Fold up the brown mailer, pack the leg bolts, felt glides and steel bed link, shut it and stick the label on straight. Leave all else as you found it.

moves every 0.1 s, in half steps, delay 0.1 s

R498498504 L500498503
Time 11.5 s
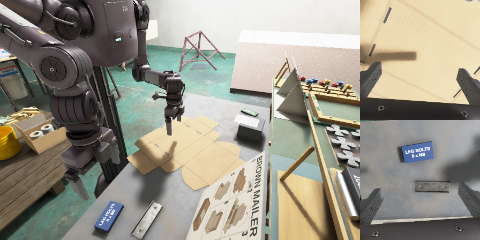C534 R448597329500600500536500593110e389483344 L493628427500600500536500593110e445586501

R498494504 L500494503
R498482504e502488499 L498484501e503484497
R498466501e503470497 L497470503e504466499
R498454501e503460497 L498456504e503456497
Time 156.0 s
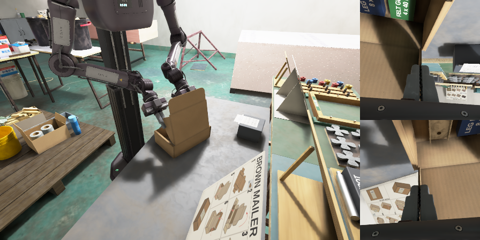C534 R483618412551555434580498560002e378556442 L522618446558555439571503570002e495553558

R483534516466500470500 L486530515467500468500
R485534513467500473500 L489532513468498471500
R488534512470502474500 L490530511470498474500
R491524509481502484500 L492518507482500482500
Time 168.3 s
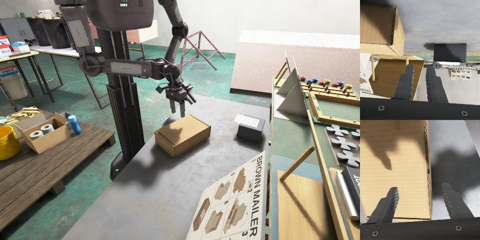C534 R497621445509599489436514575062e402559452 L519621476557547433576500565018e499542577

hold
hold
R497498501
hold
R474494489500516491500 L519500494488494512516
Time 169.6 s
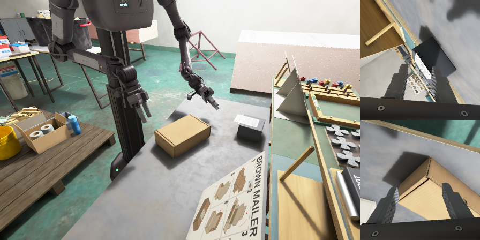C534 R453615420537588470531519593062e359546479 L559624465554532422511589544034e502546569

R394492430512558479500 L592506476447472554500
R396492431514556480500 L570502481459480542500
R394492430515556483500 L530500493481490520500
R416494448513542486500
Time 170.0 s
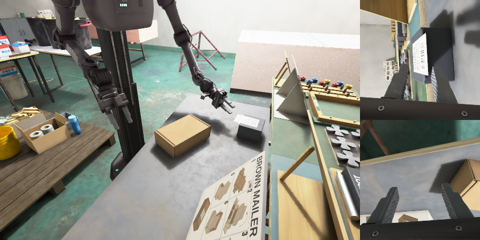C534 R433613406535587465565504576062e360540494 L571625461556526422484596521034e502551559

R460496478505520494500 L496498503500500500500
hold
R500500500
hold
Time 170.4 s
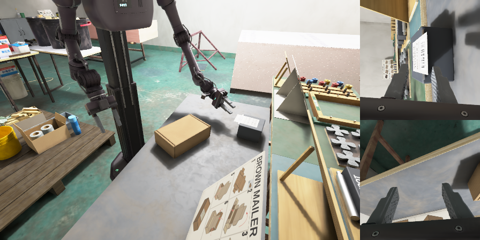C534 R428613403534587464572501570062e361540495 L571625462556526422484596521034e502551559

hold
L511512483491500491500
L525524468481498484500
L527522460480498486500
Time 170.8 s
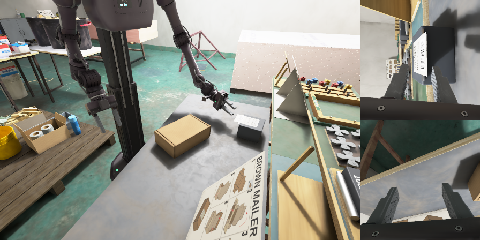C534 R428613404534587464572501570062e361540495 L574628458558517420490599514034e501554548

L521512461487500491500
L511506477494500495500
hold
hold
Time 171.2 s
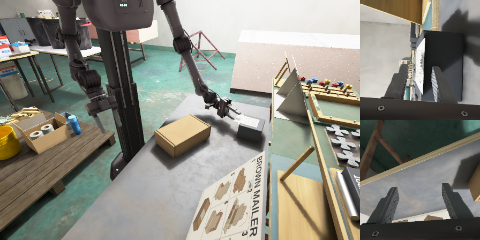C534 R428613403534587464571501570062e361540495 L577630452558509419495600507034e502555531

L499498506500500500489
hold
hold
hold
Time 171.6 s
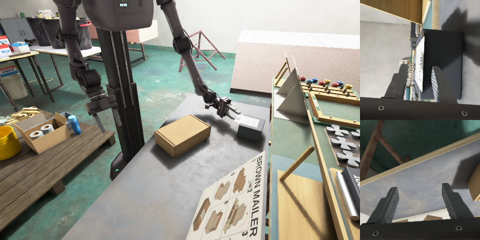C534 R428613403534587464572501570062e361540495 L577630453558509419495600507023e502554531

L498498499500500500489
hold
L499496502500500500488
hold
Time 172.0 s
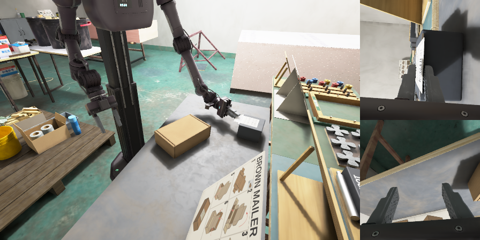C534 R428613403534587464572501570062e361540495 L577630452558509419495600507000e502554531

hold
hold
hold
hold
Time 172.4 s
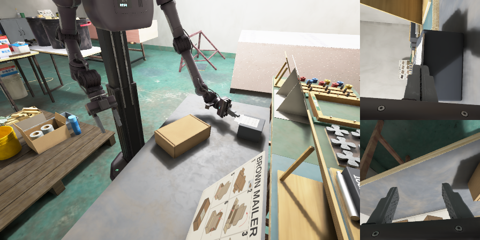C534 R428613403534587464572501570062e361540495 L577629452558509419494600507000e502554531

L498498504
hold
L500500504
hold
